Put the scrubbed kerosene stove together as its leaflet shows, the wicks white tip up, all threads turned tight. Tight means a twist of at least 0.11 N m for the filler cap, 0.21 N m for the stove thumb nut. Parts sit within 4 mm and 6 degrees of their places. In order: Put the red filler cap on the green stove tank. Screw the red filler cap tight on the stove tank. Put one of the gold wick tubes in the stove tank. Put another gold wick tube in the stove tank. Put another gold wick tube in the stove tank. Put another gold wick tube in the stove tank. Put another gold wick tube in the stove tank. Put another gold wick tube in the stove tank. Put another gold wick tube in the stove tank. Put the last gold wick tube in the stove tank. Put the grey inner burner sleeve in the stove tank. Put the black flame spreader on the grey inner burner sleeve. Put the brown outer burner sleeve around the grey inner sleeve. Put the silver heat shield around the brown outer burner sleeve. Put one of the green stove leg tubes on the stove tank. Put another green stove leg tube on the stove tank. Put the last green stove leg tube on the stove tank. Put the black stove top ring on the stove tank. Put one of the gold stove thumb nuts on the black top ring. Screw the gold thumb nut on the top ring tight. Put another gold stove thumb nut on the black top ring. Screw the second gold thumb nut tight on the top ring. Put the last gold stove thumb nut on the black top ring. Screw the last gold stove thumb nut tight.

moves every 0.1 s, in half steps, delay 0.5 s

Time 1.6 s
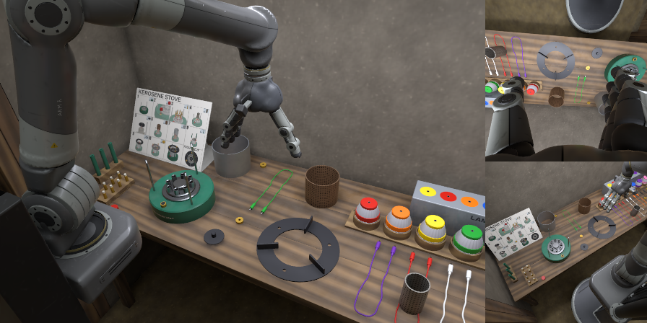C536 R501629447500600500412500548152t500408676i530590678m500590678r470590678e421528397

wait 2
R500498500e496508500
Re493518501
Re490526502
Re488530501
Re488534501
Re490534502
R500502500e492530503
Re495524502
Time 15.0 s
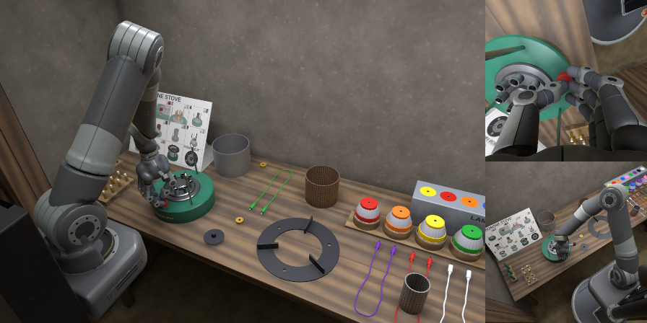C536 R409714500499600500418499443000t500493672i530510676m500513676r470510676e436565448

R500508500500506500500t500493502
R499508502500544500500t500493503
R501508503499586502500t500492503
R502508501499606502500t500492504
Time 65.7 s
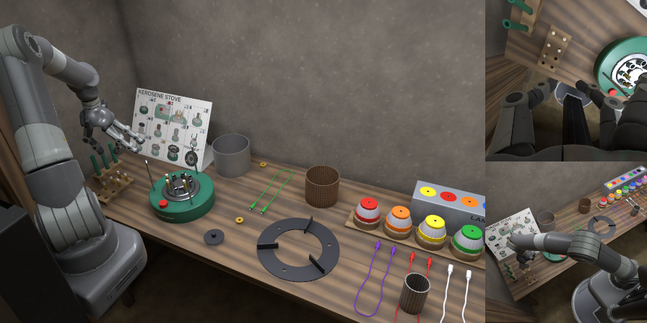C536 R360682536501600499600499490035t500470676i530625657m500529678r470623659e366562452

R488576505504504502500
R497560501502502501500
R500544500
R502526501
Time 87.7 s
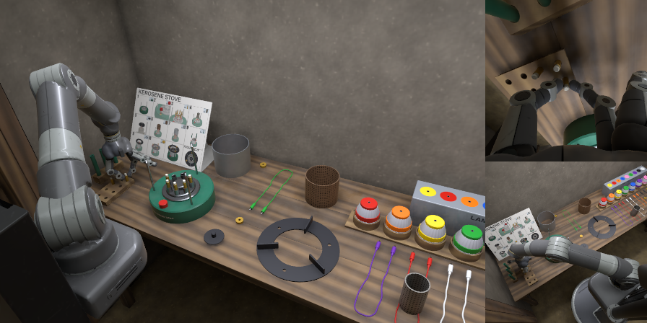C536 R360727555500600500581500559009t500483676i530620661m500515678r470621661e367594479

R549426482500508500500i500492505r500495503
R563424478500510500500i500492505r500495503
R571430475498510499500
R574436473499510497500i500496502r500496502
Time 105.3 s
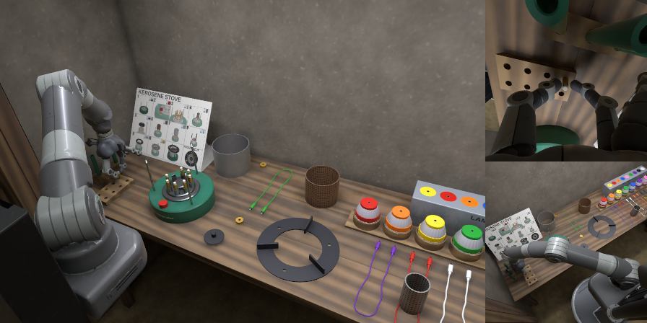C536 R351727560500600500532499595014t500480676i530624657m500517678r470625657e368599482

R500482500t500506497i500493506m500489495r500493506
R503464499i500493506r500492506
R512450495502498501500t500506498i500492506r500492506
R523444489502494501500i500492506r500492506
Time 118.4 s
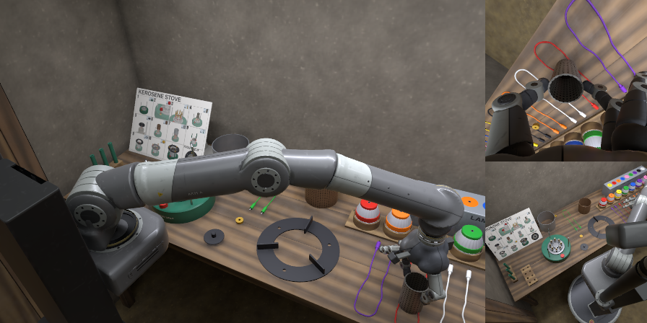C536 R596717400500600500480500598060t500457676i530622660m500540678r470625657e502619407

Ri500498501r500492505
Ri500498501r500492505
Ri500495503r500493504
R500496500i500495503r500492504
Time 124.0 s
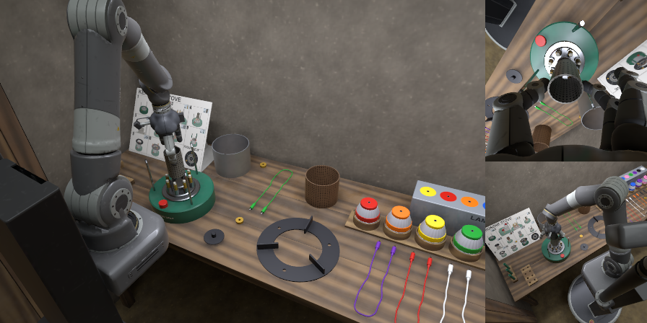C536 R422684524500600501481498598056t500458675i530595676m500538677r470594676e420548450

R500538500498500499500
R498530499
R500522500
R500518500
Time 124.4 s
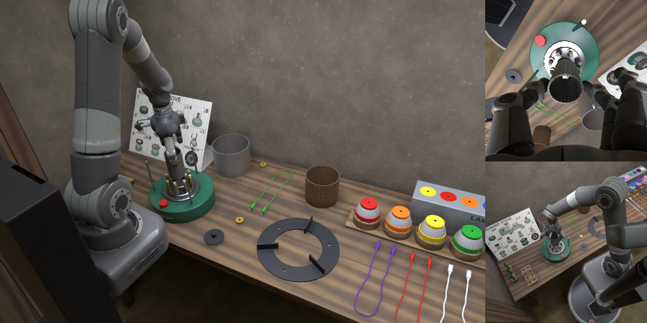C536 R423686523500600502481498598056t500458675i530595676m500538677r470594676e421548451

R500518500
R501516498
R501514498
R500508500
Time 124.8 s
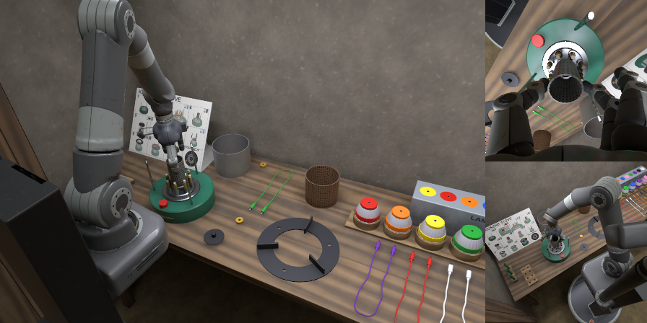C536 R423693523500600501481499598056t500458675i530595676m500538677r470594676e422551456

hold
R500500500
hold
Rt500509499m500487498
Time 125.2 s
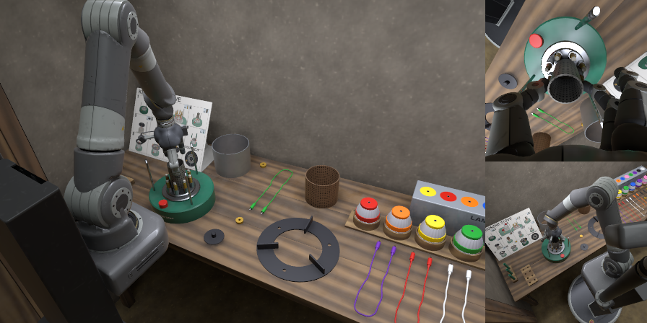C536 R423697523500600501481499598056t500458675i530595676m500538677r470594676e423553459

R500502500t500503500m500495500
Rt500499500m500501500
R500502500t500498500m500502500
Rt500497500m500503500
Rt500496500m500503500
Rt500491500i500514492m500509500r500513493
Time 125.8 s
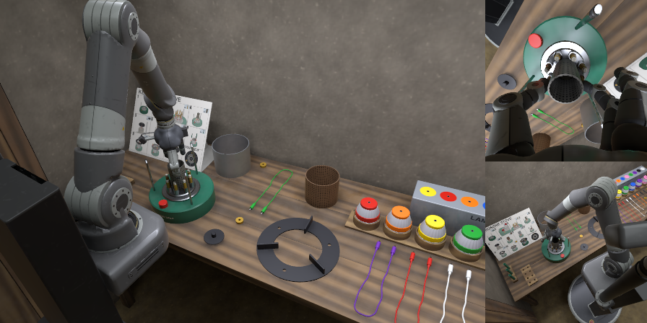C536 R423698523500600501481499598056t500458675i530595676m500538678r470594676e423553459

Rt500493500i500517491m500508500r500522488
Ri500517490
Ri500514490r500513492
R500498500i500513490r500511492
R500486500r500508493
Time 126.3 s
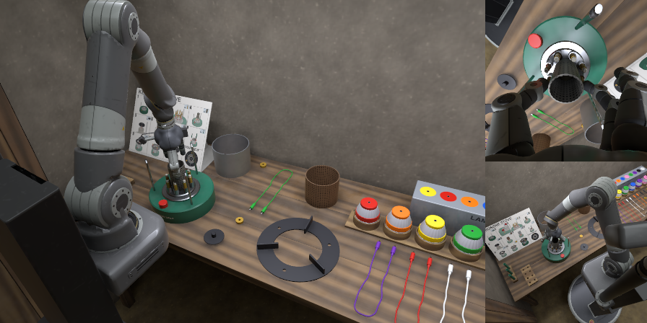C536 R423698524500600501481499598064t500454676i530595676m500542678r470594676e423553460

R500474500
R501470498i500502498r500502498
R501474498r500503497
R500482500i500501499r500503497
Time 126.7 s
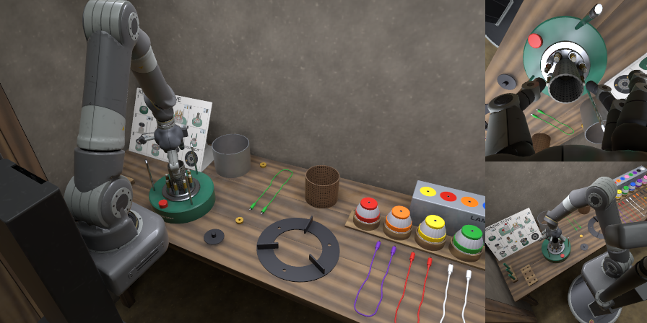C536 R423698524500600501481499598077t500449676i530616663m500549678r470617663e423553460

R500490500r500505496
Rr500505496
hold
hold
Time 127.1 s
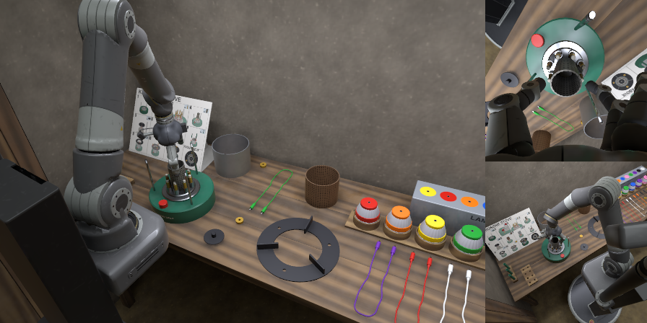C536 R423693523500600501481499598077t500449676i530624658m500549678r470620661e422551456

R506476492498502499500t500509500m500492500
R514452478500506500500t500512500m500488500
R528446454500512500500t500512500m500488500
R541454431500516500500t500512500m500488500
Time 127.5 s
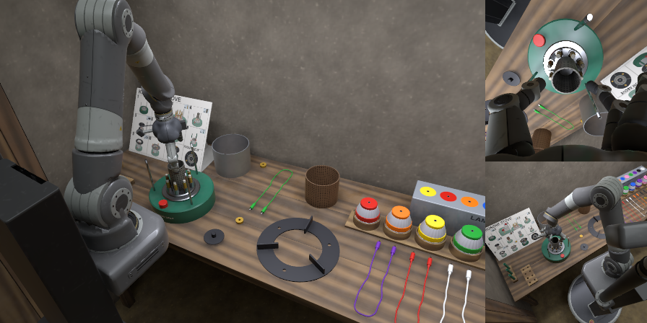C536 R423691523500600501481499598077t500449676i530624657m500549678r470623659e422550454

R549468422499518502500t500502500m500497500
R553482417497518501500t500506499i500496504m500491498r500498502
R554500415498518499500t500501500i500501500m500499500r500500499
R554516415498516499500t500505499i500498501m500493499r500499501
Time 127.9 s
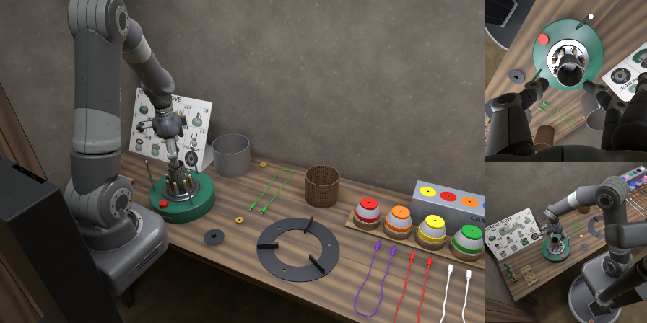C536 R424686521500600501483499599065t500454676i530625657m500543678r470624657e421548450

R551530416498516499500t500503500i500501499m500500501r500501499
R548544423498516499500i500501499m500496500r500502498
R544558430498514499500t500507499i500500499m500490498r500499501
R540570439500514500500t500501500i500503497m500498500r500502498
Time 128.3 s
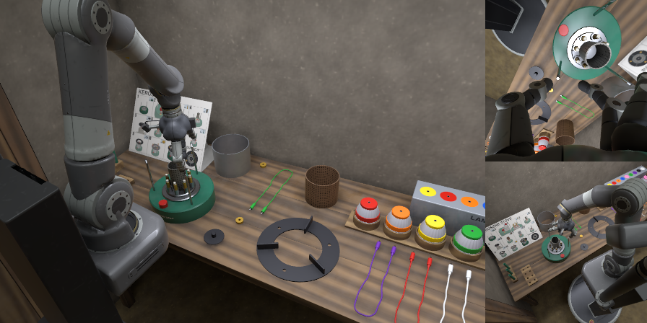C536 R436678503500600501497499600045t500464676i530623658m500532677r470624658e417542434

R532580449500514500500i500505496m500504501r500504496
R526588457498512499500t500498501i500508493r500504496
R520594470498510499500i500505496r500504496
R513594479501510498500r500505496
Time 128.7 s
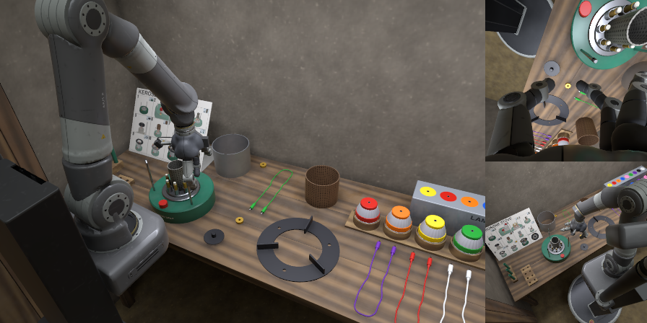C536 R447686485500600501510499600038t500467675i530621660m500528678r470622660e417540428

R508584488501508498500r500503497
R504570493r500503497
R502556496r500501499
R500542500
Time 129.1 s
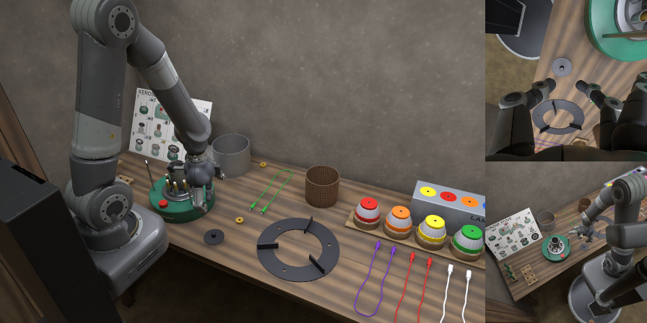C536 R454704475499600500519500598038t500468676i530625657m500529678r470621660e429545437

R500524500
R500510500
hold
hold
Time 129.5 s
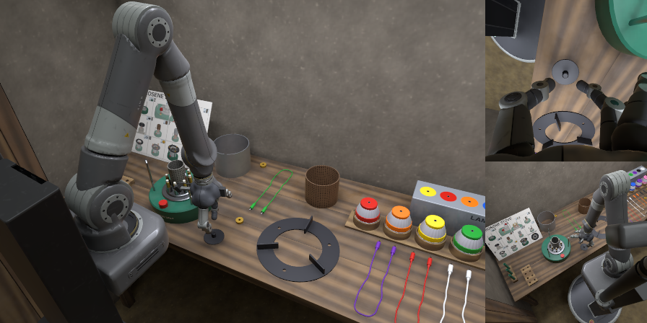C536 R456721472500600500524500597039t500467676i530625657m500530678r470625657e442555452

R500516500t500504500m500496500
R500532500t500512500m500488500
R500532500t500512500m500488500
R500522500t500512500m500488500
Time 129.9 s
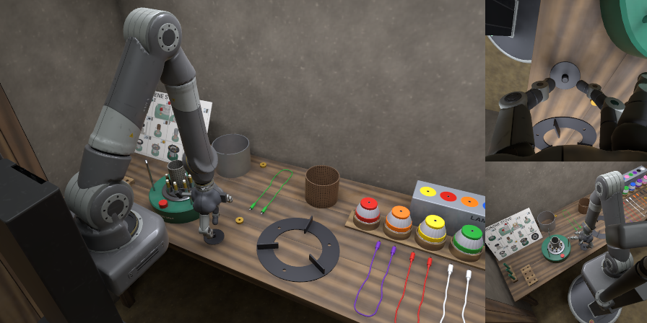C536 R456726472500600500523500597039t500467676i530625657m500530678r470625657e445560457

Rt500503499i500499501m500496499r500499501
R500504500t500505498i500495504m500492497r500494505
Rt500508497i500493506m500488495r500493506
Ri500493506m500489496r500493506
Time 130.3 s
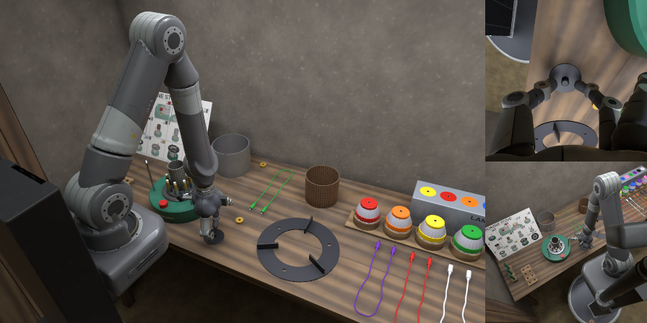C536 R456729472500600500524500597032t500471676i530625657m500526678r470625657e447562460

Rt500507498i500492506r500492506
Ri500492506r500492506
Ri500492506r500492506
Ri500492505r500492505
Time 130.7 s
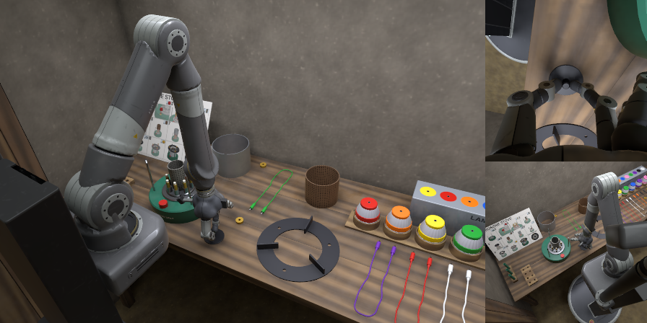C536 R456732472500600500524500597013t500480675i530623658m500517678r470623658e448565462

Ri500492505r500492505
hold
R500498500i500493504r500493504
R500480500
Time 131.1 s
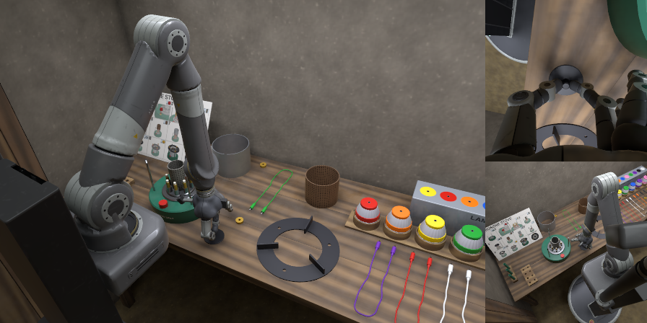C536 R456732472500600500524500597011t500481675i530614666m500516677r470614666e448565462

R500458500
R499430502
R496410504503496499500
R494400508502494501500i500498501r500498501
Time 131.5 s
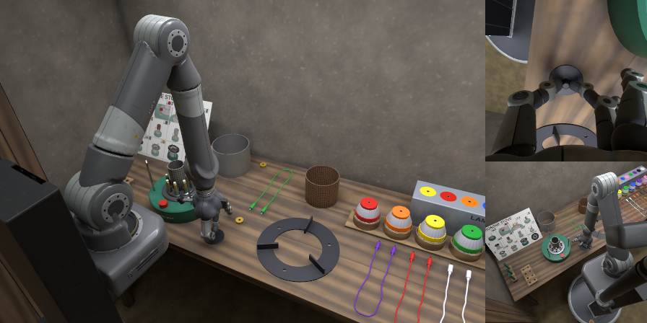C536 R456732472500600500524500597011t500481675i530604672m500516677r470604672e448565462

R491400513500492500500
R486400522500490500500
R481402529500490500500
R477408537499490502500
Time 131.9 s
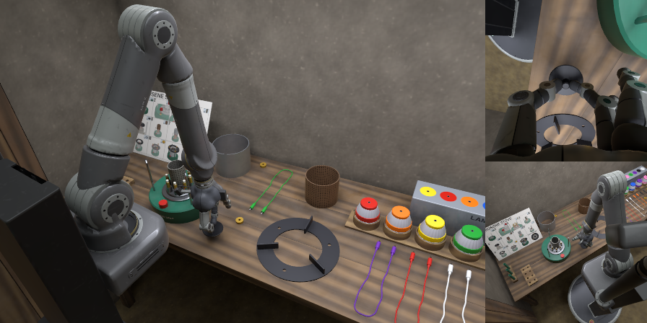C536 R456720472500600501523499597011t500481675i530600675m500516677r470600675e443557455

R472414546501488503500
R464424558502486501500
R457434568500486500500
R452452577499484502500
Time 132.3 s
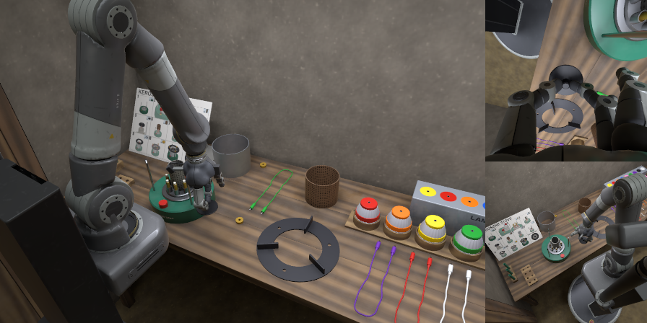C536 R453698476501600502517498599011t500481675i530598675m500516677r470598675e428544435

R449468584501484503500
R448486586502484501500
R446500585502482501500
R447514583502482501500
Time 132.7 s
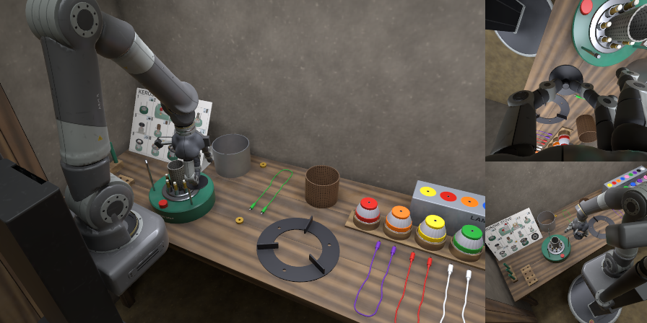C536 R447682485501600503508497600011t500481675i530598675m500516677r470598675e415540424

R451526578504482502500
R459536564504484502500
R468540549503490499500
R483538529503494499500
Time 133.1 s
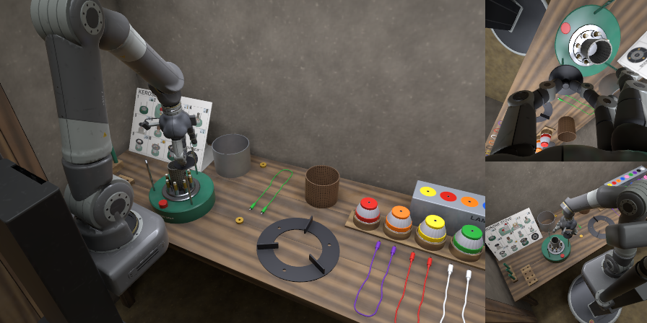C536 R436674502500600503496497600011t500481675i530598675m500516677r470598675e415540429

R494534512
R499522502504500502500
R500510500
hold
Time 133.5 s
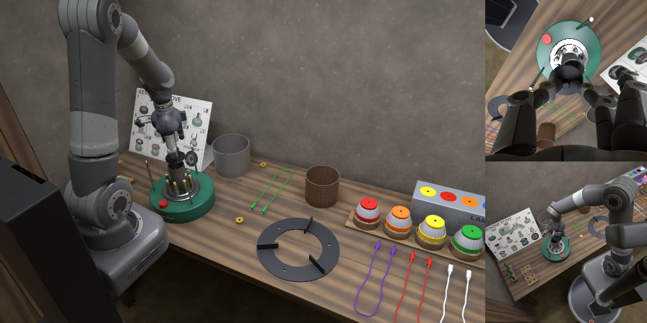C536 R425679519499600503483496599011t500481675i530598675m500516677r470598675e420545443

hold
hold
R500502500494500499500
R501504503487500498500
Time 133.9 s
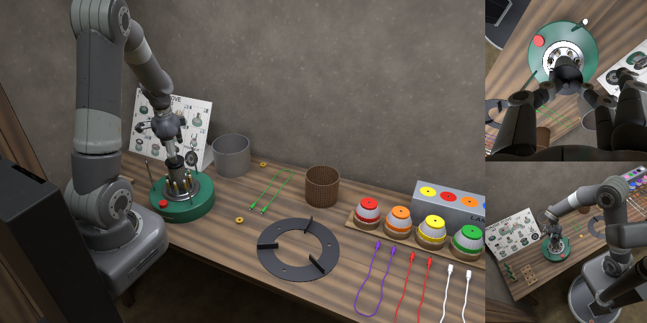C536 R423686523499600505481495598011t500481675i530598675m500516677r470598675e422548450

R500510504490500497500
R499512502
R499512497
R501510498
hold
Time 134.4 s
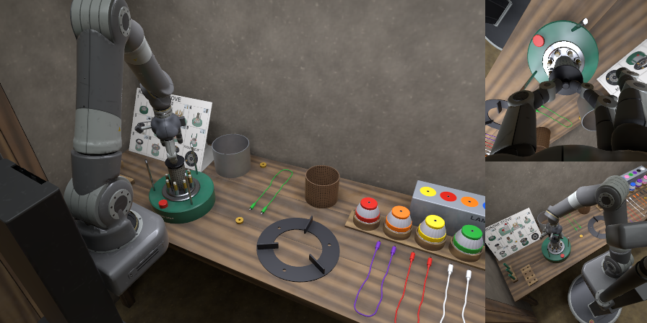C536 R423686523499600505481495598011t500481675i530598675m500516677r470598675e422548450

hold
hold
R500502500t500505499m500493498
Rt500502499m500497499
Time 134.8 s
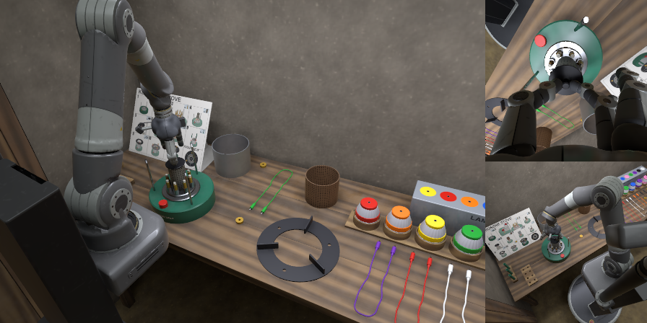C536 R423689524500600499481501598011t500481675i530598675m500516677r470598675e422550454

R500502500t500499500m500501500
Rt500498500m500502500
Rt500497500m500503500
Rt500496500m500504500
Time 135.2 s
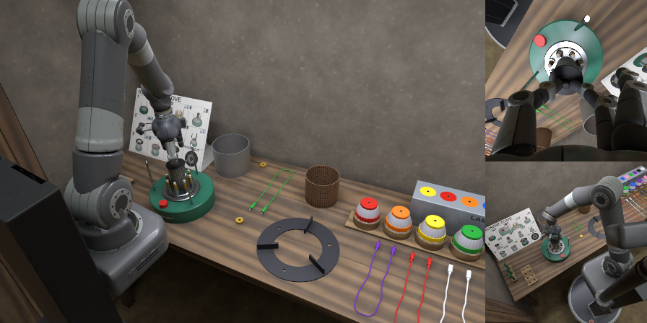C536 R423689524500600499481501598011t500481675i530598675m500516677r470598675e422550454

Rt500495500i500513492m500506500r500513492
Ri500516490r500516490
Rt500497500i500516490r500516490
R500498500i500515489r500515489
R500486500i500511491r500511491
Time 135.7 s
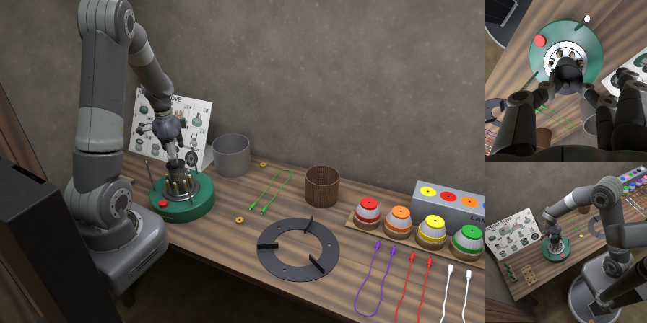C536 R423690524500600499481501598015t500479675i530598675m500518678r470598675e423550455

R500474500
R501476498i500504496r500504496
R500486500
hold
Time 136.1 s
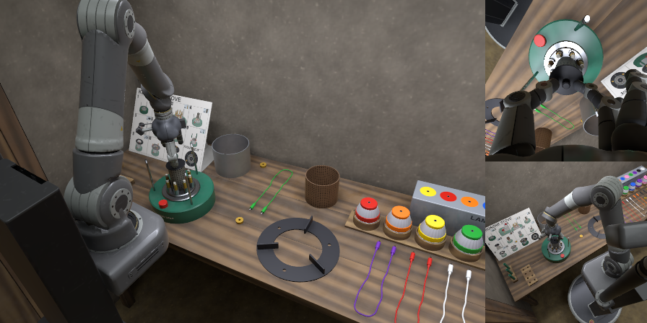C536 R423690524500600499481501598025t500475675i530613667m500523678r470613667e423550455

hold
hold
Rt500496502i500499502m500504502r500499502
R500500500t500480506i500491508m500519505r500491508
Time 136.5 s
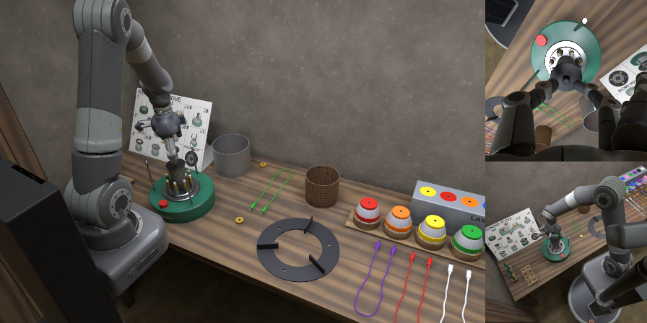C536 R423686524500600499481501598027t500474675i530623658m500524678r470623658e422549452

Rt500457506i500479515m500539505r500479515
Rt500442500i500471518m500556500r500471518
Rt500452495i500476513m500543496r500476513
Ri500485507m500526494r500485507
Rt500486495m500512496
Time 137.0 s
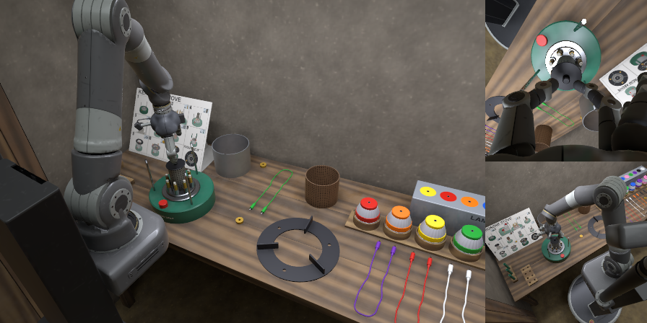C536 R423685524500600499481501598028t500473676i530624657m500525678r470624657e422549452

hold
hold
R514478498t500499500i500498501m500499500r500498501
R531458496t500504502i500496502m500497501r500497502
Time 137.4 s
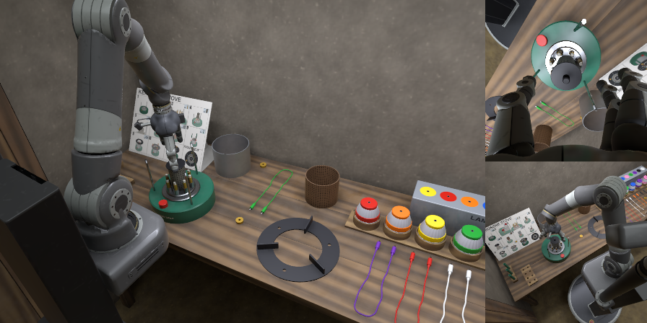C536 R423685524500600499481501598134t500421681i530597675m500578682r470597675e422549452

R561458495t500501500i500499500m500499500r500499500
R586472494t500504501i500498500m500499500r500498500
R601488495t500505502i500497501m500498501r500497501
R604496494t500507502i500496501m500497501r500496501
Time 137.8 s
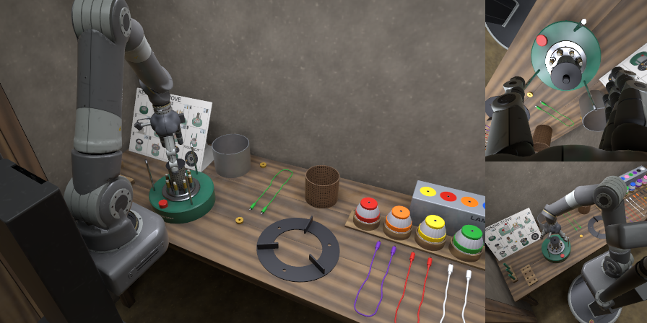C536 R423685524500600499481501598152t500408676i530591678m500590678r470591678e422549452

R603502492t500498499i500501500m500501500r500501500
R603506492t500499500i500501500m500499500r500500499
R602512493t500502500i500499500m500498500r500499500
R602514493t500505502i500497501m500497501r500497501
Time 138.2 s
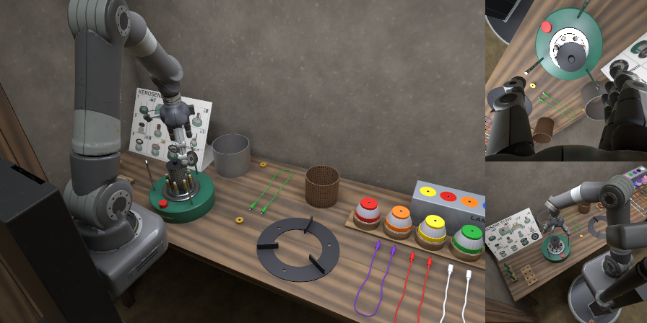C536 R435677523500600499481501598152t500410677i530588679m500588679r470588679e423547446

R602516493
R602518493t500495498i500503499m500502499r500502499
R600520492t500497498i500501499m500501499r500501499
R600522492t500501500i500499500m500499500r500499500
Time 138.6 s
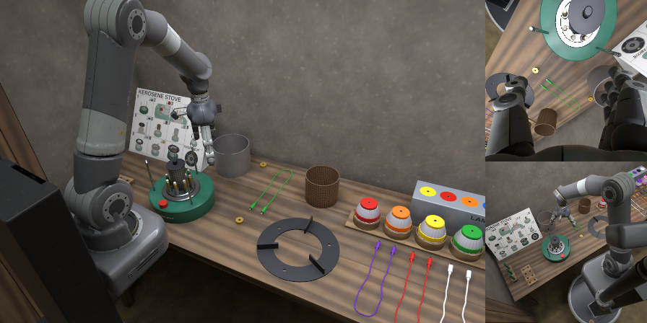C536 R458677521500600499481501598151t500412678i530587679m500587679r470587679e431549447

R600522492t500504502
R602524493503500499500t500496498i500502499m500503499r500502499
R599524494r500503499
R598526493t500495497
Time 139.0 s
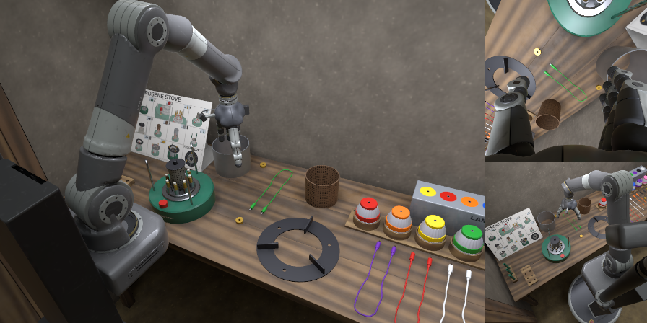C536 R480680520500600499481501598145t500416679i530585680m500584680r470585680e442554450

R598528493
R599530494
R599530494
R598532493
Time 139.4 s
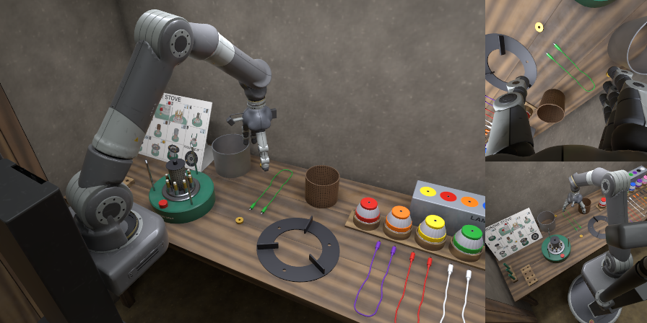C536 R502685519500600499481501598146t500415679i530585679m500584679r470585679e454562453

R593536493
R589536493
R577536494
R562534498
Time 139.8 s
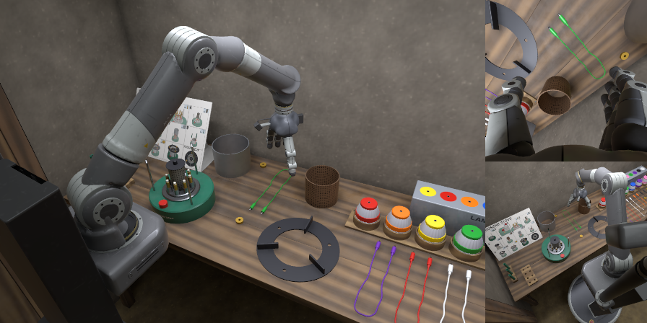C536 R524691518499600500481500598152t500411676i530587678m500587678r470587678e466573455

R541534498
R522530500
R509520500
R502508501
